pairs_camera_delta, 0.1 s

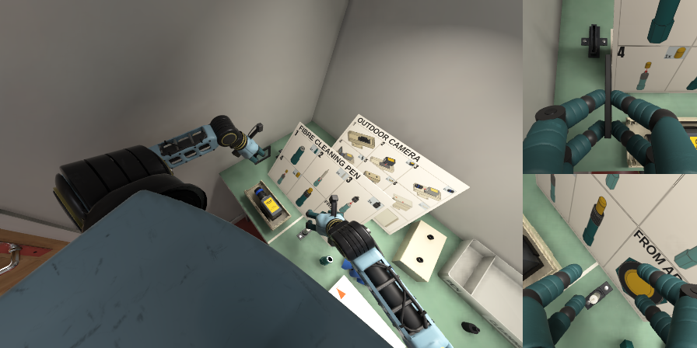R 208 153 611, 3 2 100, 100 2 -3, 54, tips 19 -35 131, 19 35 131, -19 35 131, -19 -35 131. L -13 -77 694, 42 21 88, 58 69 -44, 0, tips 18 6 131, 19 -10 131, -19 -9 131, -19 7 131. Base. Head 39 59. Camera 750, 0 -52 -85

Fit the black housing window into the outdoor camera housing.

R: position x=+0 y=+0 z=+0 grip=+1 thumb thumb_x=+0 thumb_y=+1 thumb_z=+0 index index_x=+0 index_y=+0 index_z=+0 middle middle_x=+0 middle_y=+0 middle_z=+0 ring ring_x=+0 ring_y=+0 ring_z=+0 | L: position x=-26 y=+67 z=-16 rotation rx=+0.7 ry=-0.5 rz=+0.7 thumb thumb_x=+0 thumb_y=-15 thumb_z=-8 index index_x=+1 index_y=+26 index_z=-14 middle middle_x=+1 middle_y=+24 middle_z=-14 ring ring_x=+1 ring_y=-21 ring_z=-12 | base forward=+0 left=+0 turn_left=+0.0
